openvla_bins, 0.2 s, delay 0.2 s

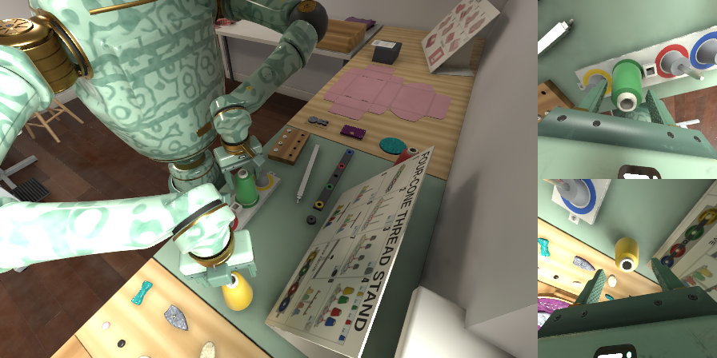R -77 186 463, 6 66 75, 98 -19 8, 80. L -70 1 670, 6 66 75, -90 36 -25, 68. Base. Camera 604, -6 -66 -75

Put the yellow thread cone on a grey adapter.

129 141 141 127 127 129 92 140 106 109 123 128 124 157 128 128 128
